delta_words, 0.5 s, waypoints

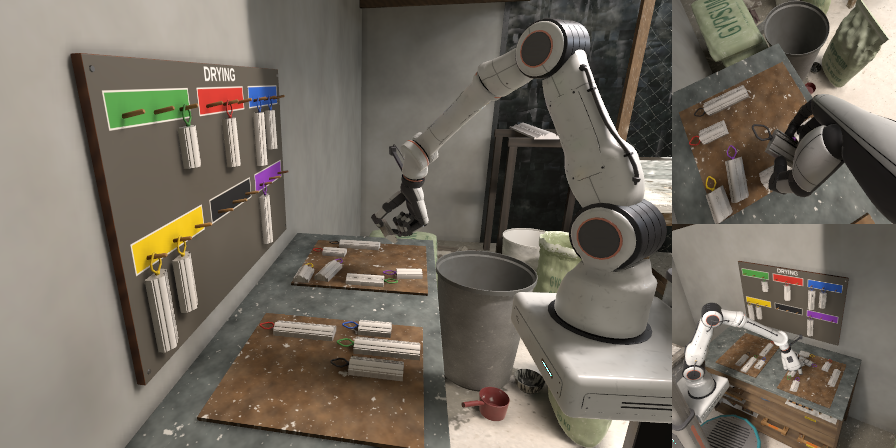R 145 445 1226, -65 76 8, 71 56 44, 25, tips 23 34 155, 24 98 156, 9 64 89, -14 62 79, -32 59 72. Base. Camera 1382, 0 32 95, 100 1 0

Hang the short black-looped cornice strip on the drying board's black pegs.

R left 146 up 63 near 64 tipaway 20 ccw 14 tipleft 21 close 15t501509497i501492497m500500500r500500500l501500501
